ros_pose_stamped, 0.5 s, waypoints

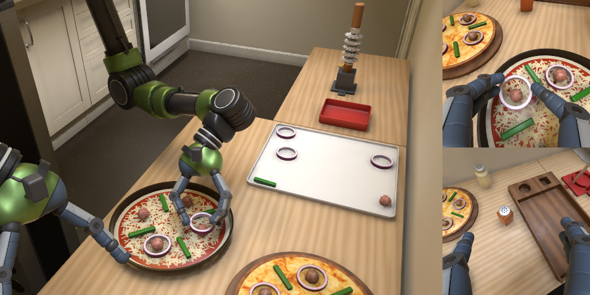R 472 -453 1027, 58 -35 -74, -42 -90 10, 126, tips 0 -75 146, 12 74 147, -12 74 147. L 519 -141 859, 26 -71 -66, -96 -24 -12, 43, tips 0 31 145, 12 -26 146, -12 -32 147. Base. Camera 741 -688 1439, -26 78 -57, 95 32 0
right_pose: {position: {x: 0.4720, y: -0.4533, z: 1.0265}, orientation: {x: 0.915, y: -0.182, z: 0.340, w: 0.121}}
right_gripper: {position: 0.1261}
right_thumb: {thumb_x: 0.0000, thumb_y: -0.0749, thumb_z: 0.1456}
right_index: {index_x: 0.0115, index_y: 0.0737, index_z: 0.1467}
right_middle: {middle_x: -0.0115, middle_y: 0.0736, middle_z: 0.1467}
left_pose: {position: {x: 0.5191, y: -0.1409, z: 0.8586}, orientation: {x: 0.700, y: -0.581, z: 0.358, w: 0.209}}
left_gripper: {position: 0.0427}
left_thumb: {thumb_x: 0.0000, thumb_y: 0.0309, thumb_z: 0.1452}
left_index: {index_x: 0.0115, index_y: -0.0256, index_z: 0.1458}
left_middle: {middle_x: -0.0115, middle_y: -0.0321, middle_z: 0.1470}
base: {forward: 0.0000, left: 0.0000, turn_left: 0.000}

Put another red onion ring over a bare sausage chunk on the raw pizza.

right_pose: {position: {x: 0.4721, y: -0.4530, z: 1.0271}, orientation: {x: 0.915, y: -0.182, z: 0.340, w: 0.122}}
left_pose: {position: {x: 0.5207, y: -0.1396, z: 0.8459}, orientation: {x: 0.705, y: -0.576, z: 0.360, w: 0.204}}
left_gripper: {position: 0.0283}
left_thumb: {thumb_x: 0.0000, thumb_y: 0.0268, thumb_z: 0.1446}
left_index: {index_x: 0.0115, index_y: -0.0253, index_z: 0.1457}
left_middle: {middle_x: -0.0115, middle_y: -0.0253, middle_z: 0.1453}
base: {forward: 0.0000, left: 0.0000, turn_left: -0.001}
